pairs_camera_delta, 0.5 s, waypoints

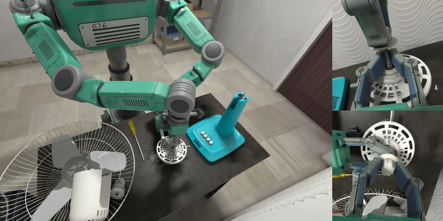R 28 105 580, -6 65 75, 18 75 -64, 22. L 24 132 613, 29 73 -62, -96 18 -23, 6. Base. Camera 649, 6 -66 -75

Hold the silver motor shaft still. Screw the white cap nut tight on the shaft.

R: position x=+0 y=+2 z=+0 rotation rx=+0.0 ry=+0.0 rz=+0.2 grip=+12 | L: position x=-1 y=-1 z=+1 grip=-6 | base forward=+0 left=+0 turn_left=+0.0
